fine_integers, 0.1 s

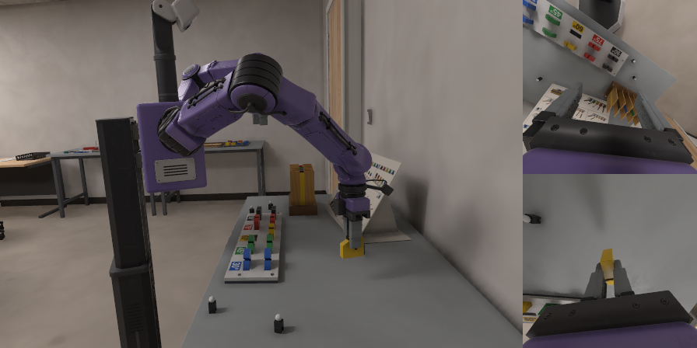R 462 -388 115, 0 0 -100, -6 -100 0, 18. L 386 175 408, 0 0 -100, 0 100 0, 94. Base. Camera 15 -1171 472, 26 95 -19, 96 -27 -5
46177,-38811,11521,31385,-969,71,1764,38588,17515,40779,-28,31414,10,9400,0,0,0

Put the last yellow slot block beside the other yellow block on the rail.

42976,-31719,12606,31302,3007,-56,0,38649,17527,40755,-26,31405,3,9400,12,1,0
